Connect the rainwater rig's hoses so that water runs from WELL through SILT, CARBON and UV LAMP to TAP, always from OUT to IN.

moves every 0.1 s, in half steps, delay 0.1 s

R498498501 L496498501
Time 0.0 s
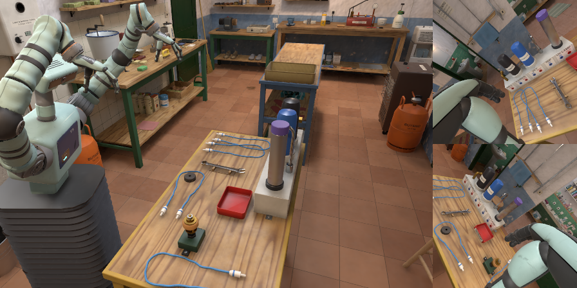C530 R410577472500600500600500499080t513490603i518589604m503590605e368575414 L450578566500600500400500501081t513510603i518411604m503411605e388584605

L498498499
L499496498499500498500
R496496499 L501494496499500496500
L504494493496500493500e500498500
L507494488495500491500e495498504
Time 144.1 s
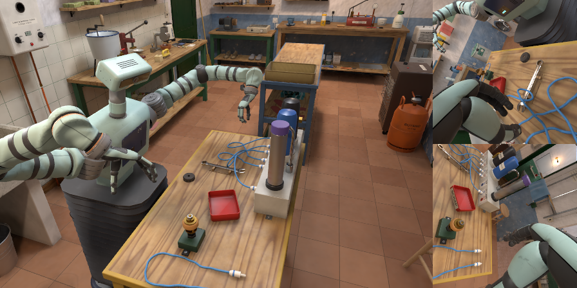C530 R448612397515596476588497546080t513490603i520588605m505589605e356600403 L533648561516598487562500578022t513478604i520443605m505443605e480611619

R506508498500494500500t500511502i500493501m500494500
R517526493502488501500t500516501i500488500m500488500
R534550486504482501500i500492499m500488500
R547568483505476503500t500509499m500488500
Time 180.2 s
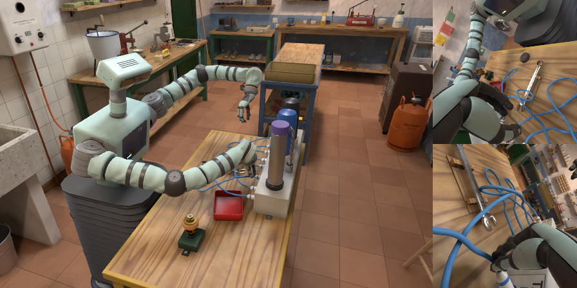C530 R536686506524597497511500599000t514532607i521545606m504543606e463650447 L533648562516598487562500578022t513478604i520443605m505443605e480610619

Rt498490498i500515500m501515499
R498498499t499489498i499511499
Rt500494499i499504499m500504499
Rt500498500i499499499
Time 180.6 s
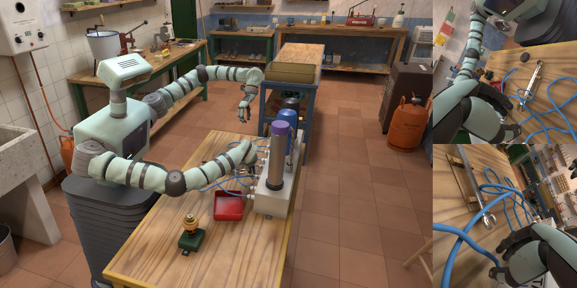C530 R536686506524597498511500599023t512522604i520558605m505557605e463650447 L533648562516598487562500578022t513478604i520443605m505443605e480610619

Rm500499500
hold
R496492499
R492476500
R485454504
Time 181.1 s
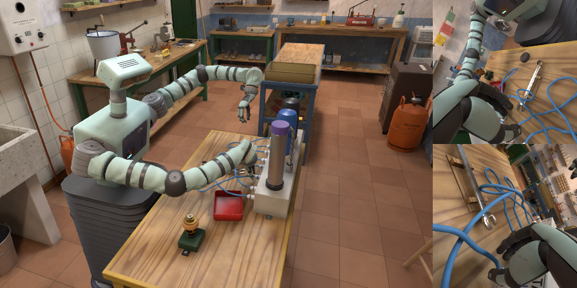C530 R536686506524597497511500599022t512522605i520557605m505557605e463650446 L533648562516598487562500578022t513478604i520443605m505443605e480610619

R468434511
R451422516
R439420519
R432424523
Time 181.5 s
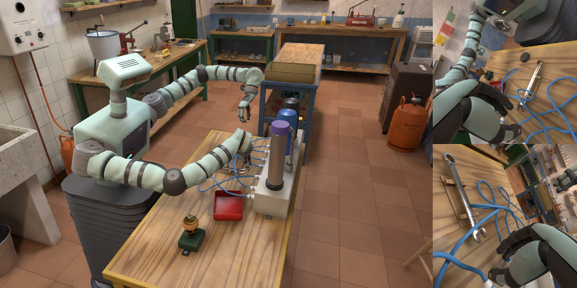C530 R528671509524597497511500599022t512522605i520557605m505557605e463643440 L533648562516598487562500578022t513478604i520443605m505443605e480610619

R430428526
R428430525
R426430525
R430434524
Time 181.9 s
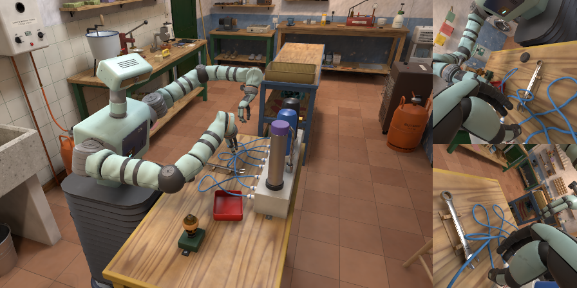C530 R515658513525597497511500599022t512522605i520557605m505557605e462637436 L533648562516598487562500578022t513478604i520443605m505443605e480610619

R445448520
R462464513
R481480505
hold
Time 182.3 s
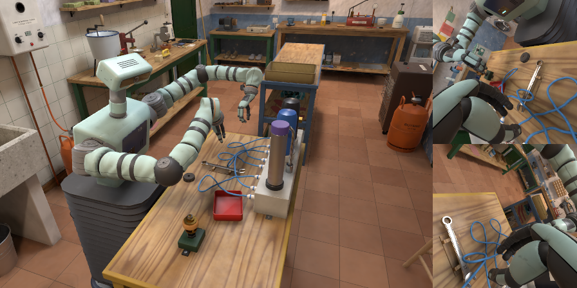C530 R503646518524597497511500599022t512522605i520557605m505557605e461628434 L533648562516598487562500578022t513478604i520443605m505443605e480610619

R496498499500500500500
R496498499
hold
R498496499
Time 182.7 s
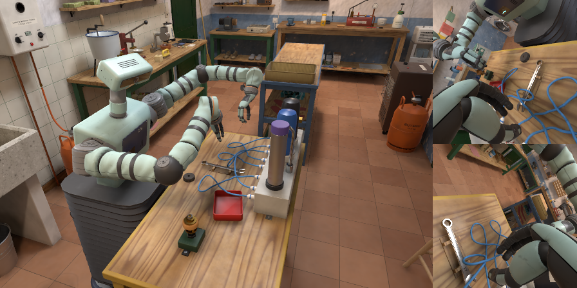C530 R503646518524597497511500599022t512522605i520557605m505557605e461628434 L533648562516598487562500578022t513478604i520443605m505443605e480611619

hold
hold
hold
hold
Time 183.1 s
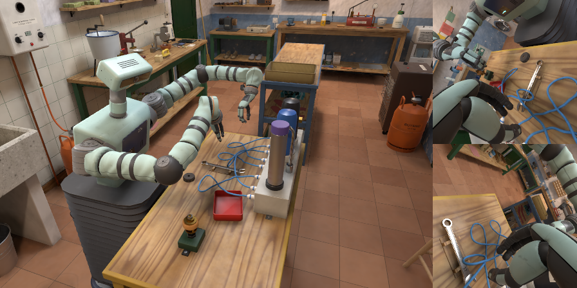C530 R503646518524597497511500599022t512522605i520557605m505557605e461628434 L533648562516598487562500578022t513478604i520443605m505443605e480610619

hold
hold
hold
hold
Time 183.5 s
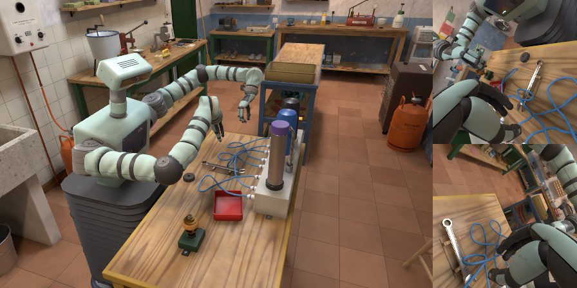C530 R503646518524597497511500599022t512522605i520557605m505557605e461628434 L533648562516598487562500578022t513478604i520443605m505443605e480610619

done
